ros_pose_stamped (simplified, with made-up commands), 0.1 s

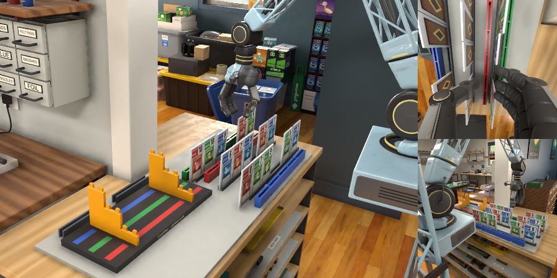R 633 -149 210, 1 1 -100, 100 -5 1, 32, tips 0 -28 176, 30 26 178, 0 26 178, -30 27 178. Base. Camera 92 1245 743, 39 -83 -40, -89 -45 5
pose: {position: {x: 0.6327, y: -0.1490, z: 0.2097}, orientation: {x: 0.724, y: 0.690, z: 0.007, w: 0.001}}
gripper: {position: 0.0316}
thumb: {thumb_x: 0.0000, thumb_y: -0.0284, thumb_z: 0.1759}
index: {index_x: 0.0303, index_y: 0.0264, index_z: 0.1780}
middle: {middle_x: 0.0000, middle_y: 0.0265, middle_z: 0.1779}
ring: {ring_x: -0.0303, ring_y: 0.0268, ring_z: 0.1784}
base: {forward: 0.0000, left: 0.0000, turn_left: 0.000}

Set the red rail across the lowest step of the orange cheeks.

pose: {position: {x: 0.6301, y: -0.1625, z: 0.1846}, orientation: {x: 0.726, y: 0.688, z: 0.005, w: 0.003}}
gripper: {position: 0.0319}
thumb: {thumb_x: 0.0000, thumb_y: -0.0286, thumb_z: 0.1759}
index: {index_x: 0.0303, index_y: 0.0269, index_z: 0.1780}
middle: {middle_x: 0.0000, middle_y: 0.0269, middle_z: 0.1779}
ring: {ring_x: -0.0303, ring_y: 0.0269, ring_z: 0.1783}
base: {forward: -0.0001, left: 0.0000, turn_left: 0.000}
